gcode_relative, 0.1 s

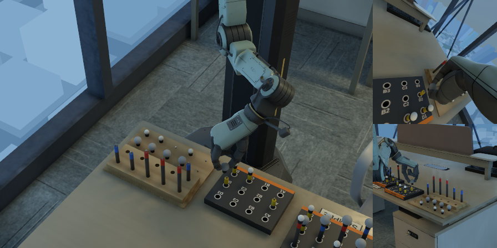R 411 382 108, 6 -4 -100, 91 -40 7, 7, tips 20 38 148, 21 74 150, 8 53 78, -13 49 70. Camera 1146 1079 1204, -47 -56 -68, -76 64 0

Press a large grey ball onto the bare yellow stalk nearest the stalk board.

G91 G1 X-0.6 Y1.8 Z-3.5 A0.0 B0.0 C0.0 S0.0
